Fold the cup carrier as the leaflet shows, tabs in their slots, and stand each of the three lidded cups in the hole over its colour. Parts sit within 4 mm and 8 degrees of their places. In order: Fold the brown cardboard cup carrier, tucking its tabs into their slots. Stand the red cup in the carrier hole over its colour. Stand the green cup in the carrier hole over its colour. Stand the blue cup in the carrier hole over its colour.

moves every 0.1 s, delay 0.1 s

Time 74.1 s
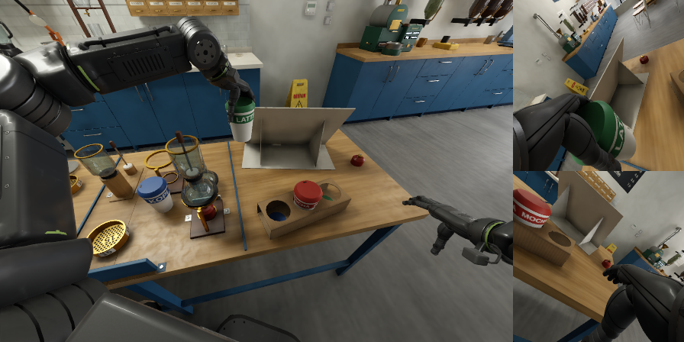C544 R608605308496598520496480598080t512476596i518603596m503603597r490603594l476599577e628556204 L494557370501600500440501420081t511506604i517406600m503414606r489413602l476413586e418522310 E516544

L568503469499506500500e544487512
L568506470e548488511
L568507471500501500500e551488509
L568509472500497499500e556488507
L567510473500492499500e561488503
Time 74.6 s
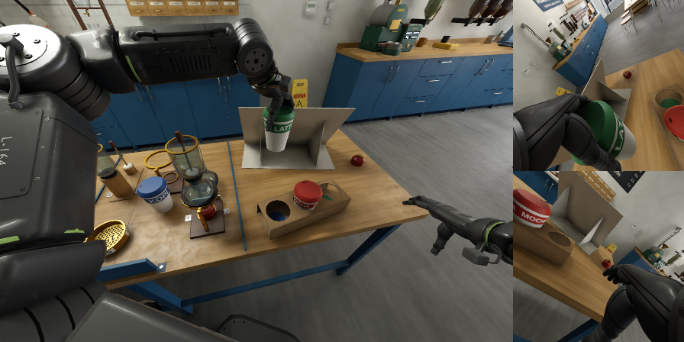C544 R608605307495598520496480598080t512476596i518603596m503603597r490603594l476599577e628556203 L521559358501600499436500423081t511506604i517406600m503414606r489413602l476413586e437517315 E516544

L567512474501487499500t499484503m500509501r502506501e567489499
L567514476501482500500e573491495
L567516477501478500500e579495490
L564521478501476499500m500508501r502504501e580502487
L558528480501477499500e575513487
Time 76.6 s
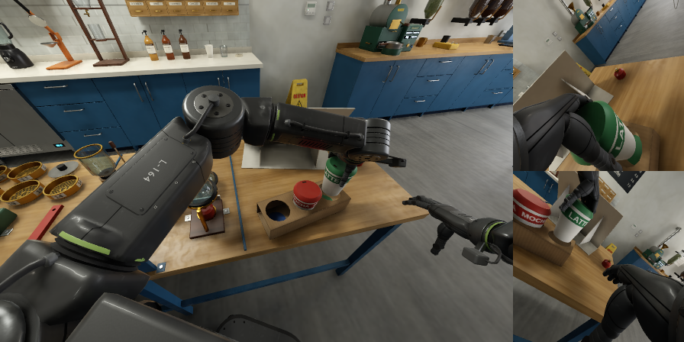C544 R607605308495598520496480598080t512476596i518603596m503603597r490603594l476599577e627556204 L565592344501600501474501403081t511509604i518405600m503413606r490413602l476413586e482536317 E516544

L497498499
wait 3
Lt499482503r501504501
hold
hold
L499508499e502511502
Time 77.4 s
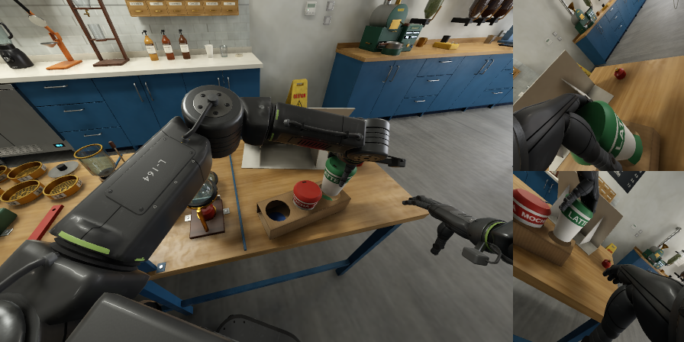C544 R607605308495598520496480598080t512476596i518603596m503603597r490603594l476599577e627556204 L565592344501600501474501403081t512508604i518405600m503413606r490413602l476413586e482536317 E516544

L499518499e501522504
L499527499e502530505
L498531500e501534505
L498529499
L498527499
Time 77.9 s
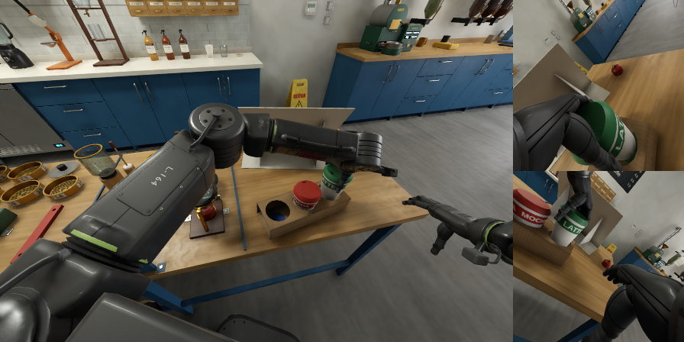C544 R607605307495598520496480598080t512476596i518603596m503603597r490603594l476599577e627556204 L565601344501600501474501403081t512508604i518405600m503413606r490413602l476413586e482546319 E516544

L498522499
L499518499e501517500
L499512499e501518501
L499509499
hold
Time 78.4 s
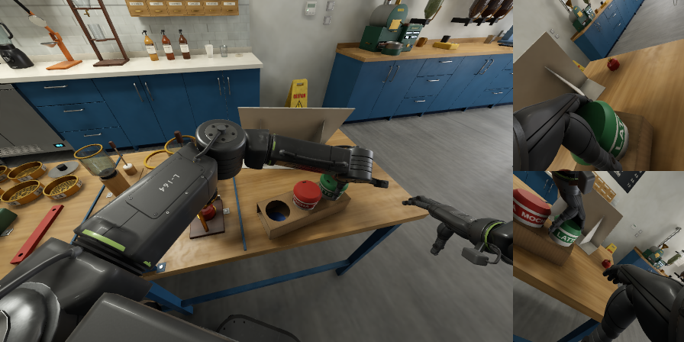C544 R607605308495598520496480598080t512476596i518603596m503603597r490603594l476599577e627556204 L565609344501600501474501403081t512508604i518405600m503413606r490413602l476413586e482553319 E516544

Li498505502r502505502
hold
Lr502507502
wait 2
L498500499t499492502i500502501m500505501r501503501
Lt500499500i500499500m500499500r500499500
Lt500501500i500499499l500499499
Li500499499m500498499r500498500l500498499
Lt499500500i500498499m500498499r500498499l500497498
L499499499t499500500i500497498m500497498r500498499l500497498
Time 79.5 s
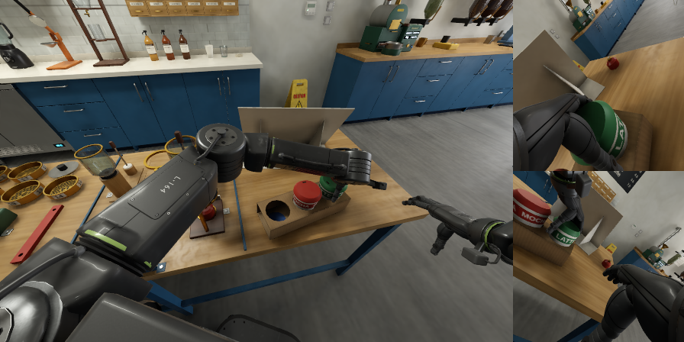C544 R607605308495598520496480598080t512476596i518603596m503603597r490603594l476599577e627556204 L564610344501600501474501404081t512512603i518402599m503411605r489409602l476412585e482554319 E516544

Lt500507496i500491493m500490494r501495496l500492494
L499496499t504515491i500488491m500490494r501490494l499488490
L499478499t499514491i500491493m500490494
L499460499t498506495i500497497r500492495
L498461499t498500499i500502501l500498498
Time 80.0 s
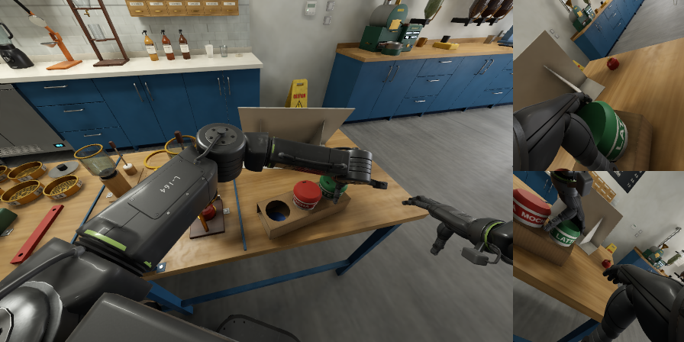C544 R607605308495598520496480598080t512476596i518603596m503603597r490603594l476599577e627556204 L565607344501600501474501403081t513526595i518390590m503399598r490400596l476402578e482552319 E516544

L498474499t500498501i500503503
Li500504504
Li500505504
hold
L499499499i500503502
